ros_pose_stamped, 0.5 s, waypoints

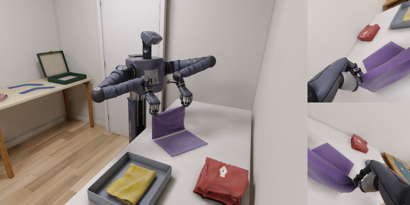R 415 -161 206, 4 0 -100, 100 0 4, 0, tips 14 41 125, 22 49 125, 9 51 127, -12 47 122, -28 49 109. L 417 89 206, 3 0 -100, -100 0 -3, 0, tips 20 -44 122, 23 -60 126, 4 -53 124, -13 -52 122, -28 -53 109. Base. Camera 1394 -840 742, -77 52 -36, 56 83 2
right_pose: {position: {x: 0.4150, y: -0.1609, z: 0.2060}, orientation: {x: 0.708, y: 0.706, z: 0.013, w: 0.012}}
right_gripper: {position: 0.0000}
right_thumb: {thumb_x: 0.0144, thumb_y: 0.0407, thumb_z: 0.1247}
right_index: {index_x: 0.0218, index_y: 0.0488, index_z: 0.1252}
right_middle: {middle_x: 0.0085, middle_y: 0.0512, middle_z: 0.1273}
right_ring: {ring_x: -0.0124, ring_y: 0.0467, ring_z: 0.1216}
right_little: {little_x: -0.0275, little_y: 0.0486, little_z: 0.1090}
left_pose: {position: {x: 0.4167, y: 0.0894, z: 0.2062}, orientation: {x: -0.706, y: 0.708, z: -0.012, w: 0.012}}
left_gripper: {position: 0.0000}
left_thumb: {thumb_x: 0.0204, thumb_y: -0.0440, thumb_z: 0.1219}
left_index: {index_x: 0.0233, index_y: -0.0601, index_z: 0.1259}
left_middle: {middle_x: 0.0037, middle_y: -0.0534, middle_z: 0.1240}
left_ring: {ring_x: -0.0126, ring_y: -0.0517, ring_z: 0.1218}
left_little: {little_x: -0.0278, little_y: -0.0532, little_z: 0.1093}
base: {forward: 0.0000, left: 0.0000, turn_left: 0.000}

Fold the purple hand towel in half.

right_pose: {position: {x: 0.4722, y: -0.1607, z: 0.1931}, orientation: {x: 0.708, y: 0.706, z: 0.013, w: 0.012}}
right_thumb: {thumb_x: 0.0190, thumb_y: 0.0727, thumb_z: 0.1080}
right_index: {index_x: 0.0192, index_y: 0.0314, index_z: 0.1170}
right_middle: {middle_x: 0.0047, middle_y: 0.0393, middle_z: 0.1205}
right_ring: {ring_x: -0.0125, ring_y: 0.0467, ring_z: 0.1216}
right_little: {little_x: -0.0275, little_y: 0.0485, little_z: 0.1090}
left_pose: {position: {x: 0.4778, y: 0.0895, z: 0.1925}, orientation: {x: -0.706, y: 0.708, z: -0.012, w: 0.012}}
left_thumb: {thumb_x: 0.0189, thumb_y: -0.0646, thumb_z: 0.1112}
left_index: {index_x: 0.0200, index_y: -0.0415, index_z: 0.1184}
left_middle: {middle_x: 0.0046, middle_y: -0.0496, middle_z: 0.1212}
left_ring: {ring_x: -0.0126, ring_y: -0.0516, ring_z: 0.1218}
left_little: {little_x: -0.0279, little_y: -0.0531, little_z: 0.1093}
base: {forward: 0.0000, left: 0.0000, turn_left: -0.001}
